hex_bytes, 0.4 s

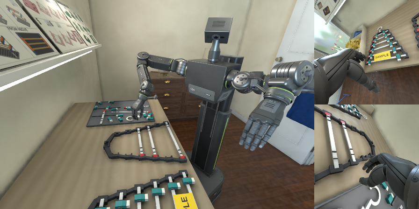R -101 462 787, 1 100 0, -62 1 -78, 21, tips 13 22 105, 20 56 105, 5 56 105, -8 34 55, -18 33 50. L 287 253 342, 0 100 0, 79 0 62, 81, tips 13 10 103, 18 -89 104, 3 -90 105, -11 -90 102, -24 -88 86. Base. Camera 523, 2 42 91, 100 -4 0

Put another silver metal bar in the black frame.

55B6587FB7FC8074A2BCA800800800800800800800800800800800800800800800800801801800800800000800800800800800800800800800800800800800800800800800800
